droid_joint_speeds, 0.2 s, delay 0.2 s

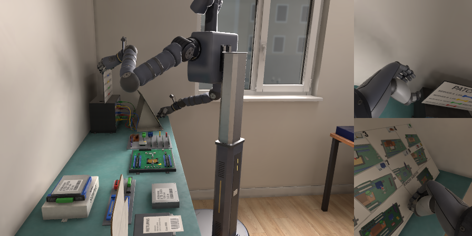R joints 17 13 -12 59 68 -29 -1, 613 -157 48, 18 72 -67, 97 -24 -1, 0, tips 15 38 124, 16 55 126, 6 44 74, -10 40 66, -22 39 60. L joints 22 59 -13 130 21 -82 121, 558 343 458, 74 -34 -57, -42 -91 0, 39, tips 15 -20 124, 20 -74 125, 4 -74 125, -12 -75 122, -28 -76 109. Torso joints 925. Base. Camera -835 1336 577, 62 -74 -25, -76 -65 1

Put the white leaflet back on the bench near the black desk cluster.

[0.09, -0.04, -0.01, -0.13, 0.03, 0.02, -0.06, 1.00, 0.000, 0.000, 0.000, 0.000, 0.000, 0.000, 0.000, 0.000, 0.000, 0.000, 0.000, 0.000, 0.000, 0.000, 0.000, 0.00, 0.00, 0.00, -0.01, 0.00, 0.00, 0.00, 0.59, 0.000, 0.000, 0.000, 0.000, 0.000, 0.000, 0.000, 0.000, 0.000, 0.000, 0.000, 0.000, 0.000, 0.000, 0.000, 0.000, 0.000, 0.000, 0.00]
